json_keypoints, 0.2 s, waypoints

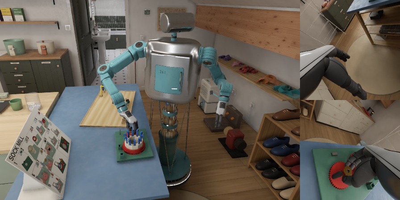R 457 -135 59, 0 -1 -100, 37 93 -1, 24, tips 13 26 124, 24 65 125, 7 66 124. L 192 365 89, -14 -3 -99, -99 -5 14, 96, tips 15 12 123, 21 -106 124, 4 -106 125. Base. Camera 1375 311 794, -84 -30 -45, -34 94 1
{"right": {"points": [457.0, -133.4, 179.4, 449.1, -155.3, 59.7, 465.4, -114.0, 59.2], "thumb": [12.9, 26.0, 123.5], "index": [24.3, 65.1, 125.0], "middle": [6.5, 65.7, 124.3]}, "left": {"points": [208.7, 369.3, 208.2, 134.2, 362.5, 97.8, 248.9, 367.9, 81.1], "thumb": [15.1, 12.0, 123.1], "index": [21.2, -105.6, 124.2], "middle": [4.1, -106.2, 125.3]}, "base": [0.0, 0.0, 0.000]}

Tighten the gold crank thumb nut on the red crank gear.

{"right": {"points": [455.9, -133.3, 179.2, 461.1, -156.4, 59.3, 452.5, -111.5, 59.0], "thumb": [13.5, 25.8, 123.5], "index": [24.3, 64.9, 124.8], "middle": [6.9, 65.2, 124.0]}, "left": {"points": [208.9, 368.2, 208.4, 134.1, 362.6, 98.2, 248.7, 366.9, 81.2]}, "base": [0.0, -0.4, 0.001]}
